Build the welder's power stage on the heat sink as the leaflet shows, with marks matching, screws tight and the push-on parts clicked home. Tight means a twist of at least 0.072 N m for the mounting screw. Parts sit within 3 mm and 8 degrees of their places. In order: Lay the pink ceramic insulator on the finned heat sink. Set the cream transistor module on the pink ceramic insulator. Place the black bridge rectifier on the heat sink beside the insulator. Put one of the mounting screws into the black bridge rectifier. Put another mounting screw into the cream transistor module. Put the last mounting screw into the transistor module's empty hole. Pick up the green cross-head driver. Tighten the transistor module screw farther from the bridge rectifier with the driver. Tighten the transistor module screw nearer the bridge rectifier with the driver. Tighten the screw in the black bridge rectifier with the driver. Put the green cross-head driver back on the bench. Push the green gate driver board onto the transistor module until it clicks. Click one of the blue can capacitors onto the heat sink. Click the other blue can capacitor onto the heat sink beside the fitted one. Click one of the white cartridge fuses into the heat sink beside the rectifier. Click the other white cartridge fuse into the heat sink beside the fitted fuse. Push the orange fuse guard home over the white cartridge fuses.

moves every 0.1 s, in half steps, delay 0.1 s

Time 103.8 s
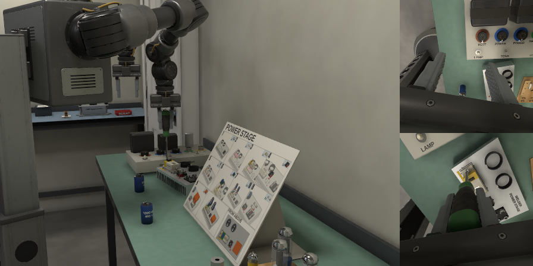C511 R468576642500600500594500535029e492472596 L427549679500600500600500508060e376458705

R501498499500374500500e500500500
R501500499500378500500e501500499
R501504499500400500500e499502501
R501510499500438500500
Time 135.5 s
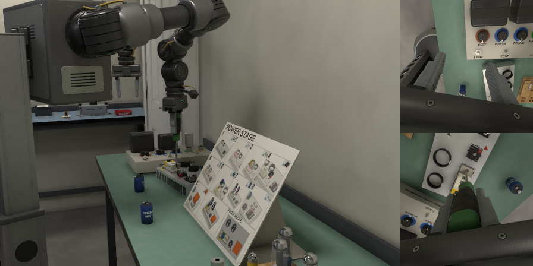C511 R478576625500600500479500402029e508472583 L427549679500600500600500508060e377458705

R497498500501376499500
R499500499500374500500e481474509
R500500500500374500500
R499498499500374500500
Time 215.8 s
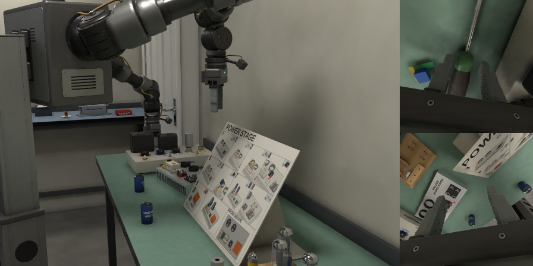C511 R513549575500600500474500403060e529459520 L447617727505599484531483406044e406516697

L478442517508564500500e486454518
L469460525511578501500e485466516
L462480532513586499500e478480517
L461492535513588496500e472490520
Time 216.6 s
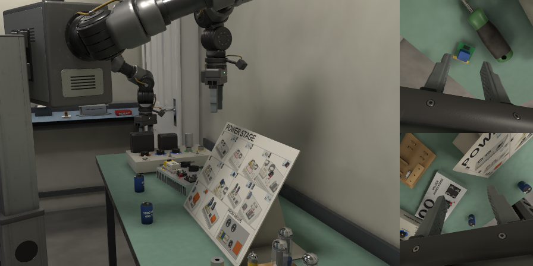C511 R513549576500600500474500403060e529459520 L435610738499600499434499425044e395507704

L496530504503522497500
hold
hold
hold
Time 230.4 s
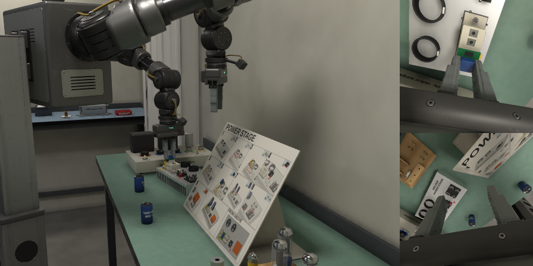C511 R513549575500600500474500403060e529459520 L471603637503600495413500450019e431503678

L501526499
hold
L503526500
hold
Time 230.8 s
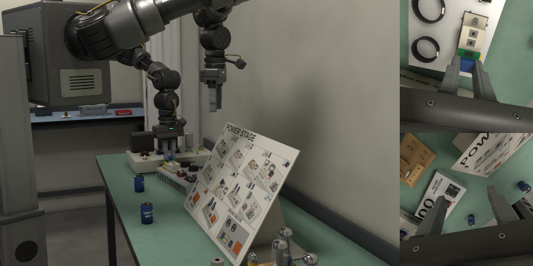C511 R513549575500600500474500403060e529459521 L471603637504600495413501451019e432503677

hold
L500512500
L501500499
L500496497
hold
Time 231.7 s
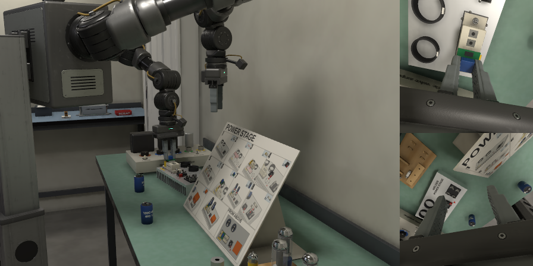C511 R513549576500600500474500403060e529459520 L471603637503600495413500451019e432503677

L500498497499500499512
L500500497
hold
hold
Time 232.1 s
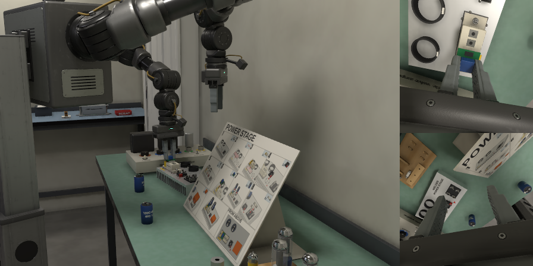C511 R513549576500600500474500403060e529459520 L471603637504600494413501451025e431502677

hold
hold
hold
hold
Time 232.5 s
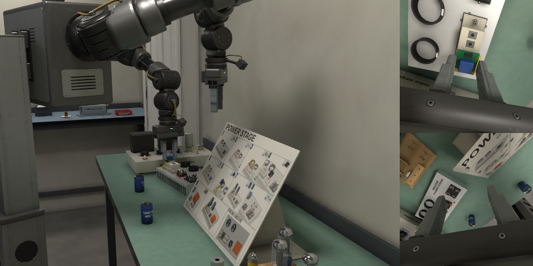C511 R513549575500600500474500403060e529459520 L471603637504600494413501451031e431503678

L500476500500500500528
L496452496501502501500
L484438479501508501500
L465446456503514503500
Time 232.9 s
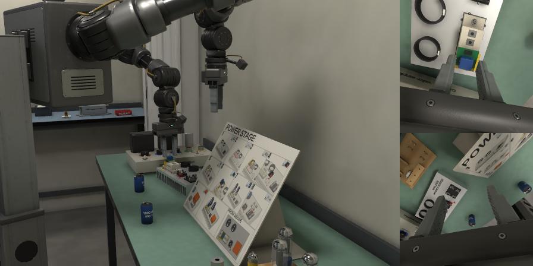C511 R513549576500600500474500403060e529459520 L471598636504600494413501451038e431497678

L447468429504522502500
L434490409504528502500
L426512400506530503500
L427524401506530503500
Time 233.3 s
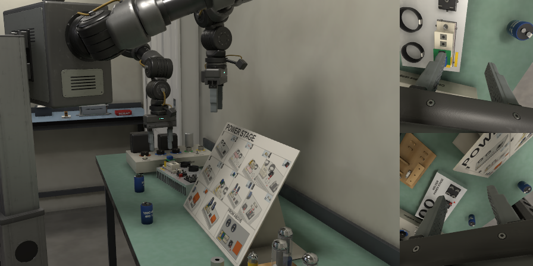C511 R513549576500600500474500403060e529459520 L461592622502600496406501465059e436496672

L431538409506528503500
L440544419504524502500
L456548443503516500500
L475546469501510501500e512536465
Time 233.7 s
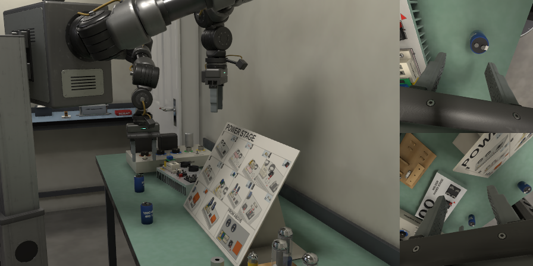C511 R513549575500600500474500403060e529459520 L448599605501600500402500482059e443504658

L491530490
L499514499
hold
hold
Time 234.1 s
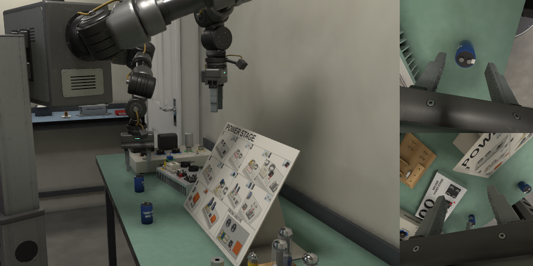C511 R513549576500600500474500403060e529459521 L446605603500600500401500485059e444507656

hold
L498512504500500500490
L498526510
L500538508
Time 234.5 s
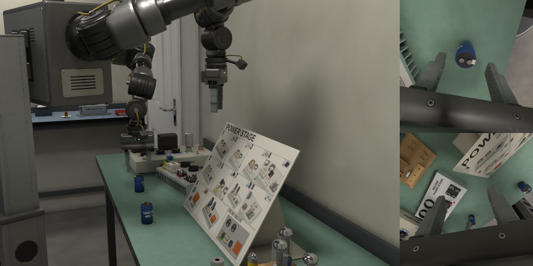C511 R513549575500600500474500403060e529459520 L446607603500600500401500485051e443508657

L501540504
L500538500
L500534500e490536501
L499520499e491528502
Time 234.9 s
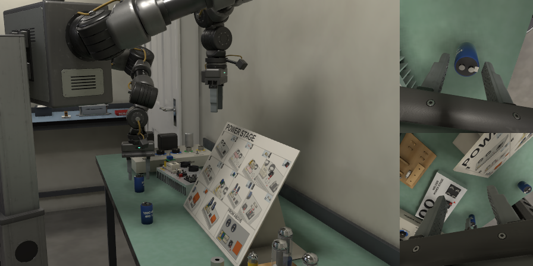C511 R513549576500600500474500403060e529459520 L446613604500600500401500485049e442513656

hold
L500500500
L500500500500500500460
L500500500500500500460
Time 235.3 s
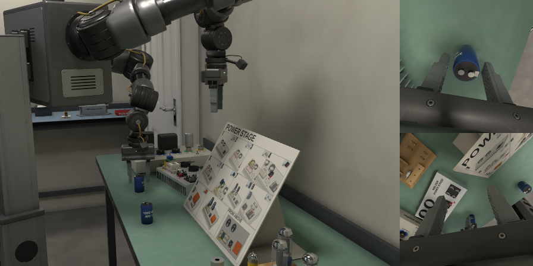C511 R513549576500600500474500403060e529459520 L446615604500600500401500485049e441517657

L500500500500500500460
L500500500500500500462
hold
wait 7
L501474501500498500500
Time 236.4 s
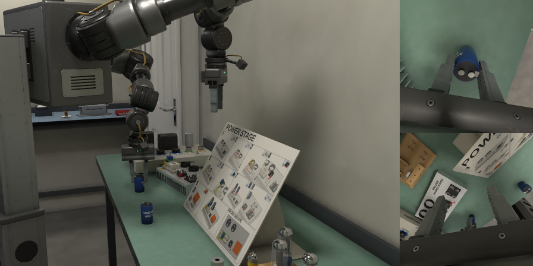C511 R513549575500600500474500403060e529459520 L446615604500600500401500485033e441517657

L503448503500496500500
L512416513500492500500
L523402525500488500500
L542402546500484500500
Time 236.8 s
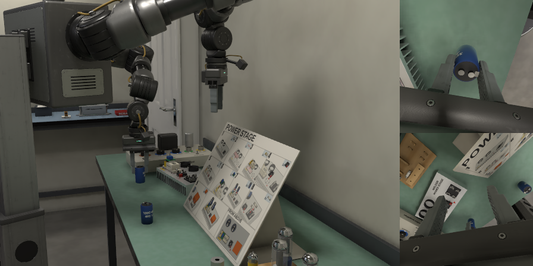C511 R513549575500600500474500403060e529459520 L449602606500600500402500480033e442506660

L556418562500482500500
L570438577500480500500
L579456585500478500500
L582472588500478500500
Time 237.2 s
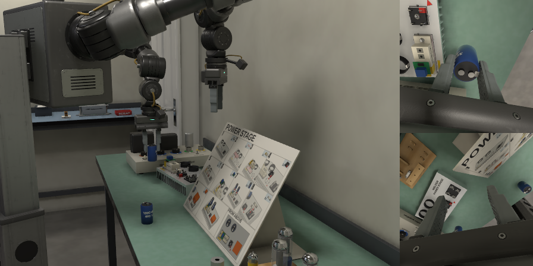C511 R513549576500600500474500403060e529459520 L461589620500600500405500467033e438494669

L583484589500478500500
L585496591501478499500
L583510589501480499500
L574530579501484499500
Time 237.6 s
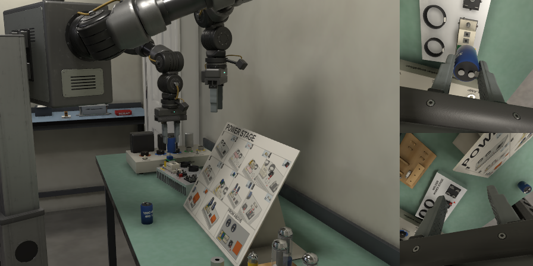C511 R513549575500600500474500403060e529459520 L477587637500600500411500454033e436492673

L559548565501488499500
L536558540501492499500
L516556518501494499500
L504536502
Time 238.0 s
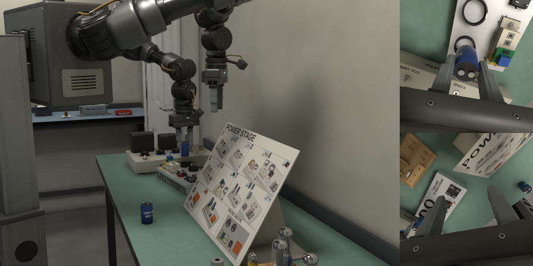C511 R513549576500600500474500403060e529459521 L486597646500600500414500448033e437499670

L499516499
hold
hold
hold
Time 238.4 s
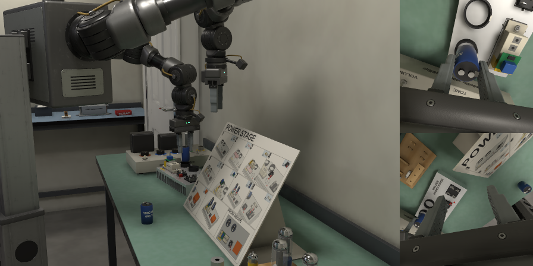C511 R513549575500600500474500403060e529459521 L485599646500600500415500448033e437500670

L499504501500498500500
L499506501
L497508503500496500500
L499508501
L500508500
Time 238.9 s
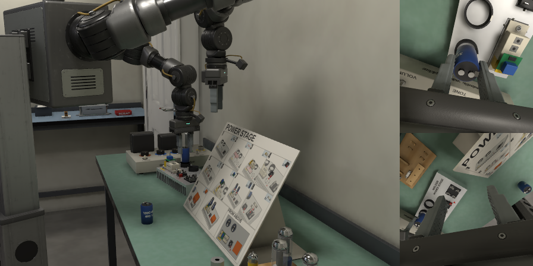C511 R513549575500600500474500403060e529459520 L485600646500600501415500447033e437501670

L500510500
L500512500
L500516500
L500516500
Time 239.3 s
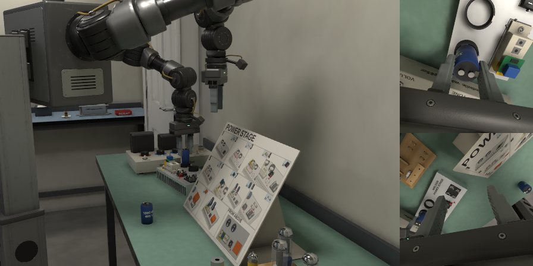C511 R513549575500600500474500403060e529459520 L485602647500600500416500446033e437503669

L500520500
L500522500
L500524500
L500524500
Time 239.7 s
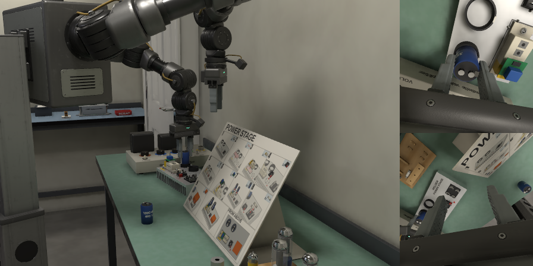C511 R513549575500600500474500403060e529459521 L485605647500600501416500446033e438505668

hold
hold
L499506499
L499498499
L499496499
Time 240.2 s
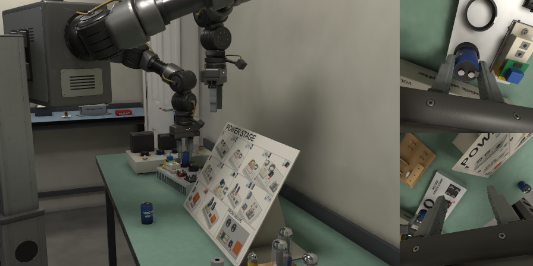C511 R513549575500600500474500403060e529459521 L485605647500600500416500446033e438505668

hold
hold
L499498499500502500512
L499500499
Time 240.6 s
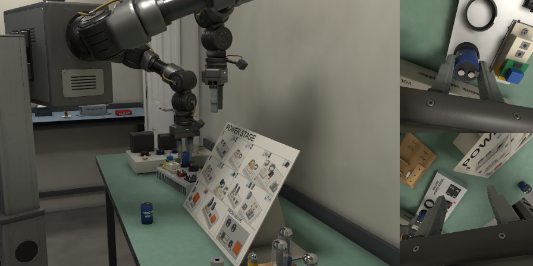C511 R513549576500600500474500403060e529459520 L485605647500600500416500446033e437505669

hold
L500500500
hold
hold
hold
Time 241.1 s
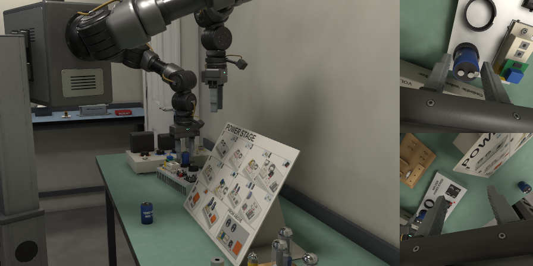C511 R513549575500600500474500403060e529459520 L485605647500600500415500447045e438505668

L499480499
L499462499500500500514
L496446496
L491446487
L476462465500498500500
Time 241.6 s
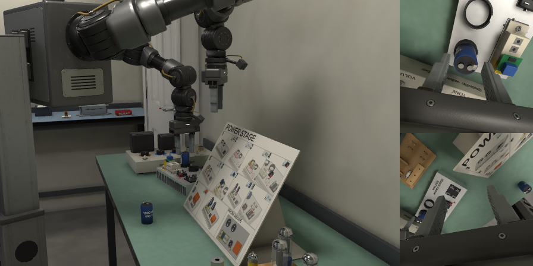C511 R513549575500600500474500403060e529459520 L485598646500600500415500447059e437499670

L460482441
L447506421
L439520409500498500500e508516485
L435530405
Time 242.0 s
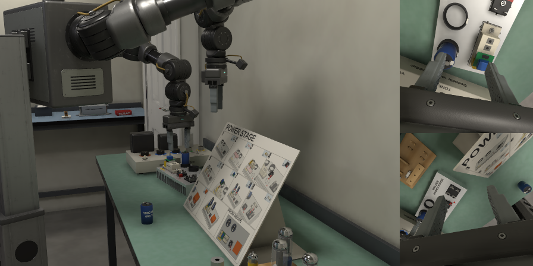C511 R513549576500600500474500403060e529459520 L477595634500600501416501446059e437499670

L437532406499498501500
L438532411499498501500
L442532415
L454526431
